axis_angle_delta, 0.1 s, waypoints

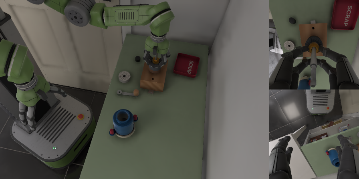R 374 -108 236, 0 0 -100, 0 100 0, 126, tips 18 -74 147, 18 74 147, -18 74 147, -18 -74 147. L 557 326 142, 0 0 -100, 96 27 0, 23, tips 19 18 146, 18 -21 147, -18 -4 141, -18 5 140. Base. Camera 824 -256 918, -29 45 -84, 85 53 0

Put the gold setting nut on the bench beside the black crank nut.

right position: -0.1 0.0 0.0; rotation: 0.49 -0.87 -0.04 0.1
left position: 1.0 1.1 0.1; rotation: 0.00 0.00 1.00 55.8; gripper: 0.8; thumb: 0.0 -4.0 -2.5; index: 0.0 5.4 -4.0; middle: 0.0 3.5 -2.8; ring: 0.0 -3.5 -2.7
base: 0.1 0.0 0.0
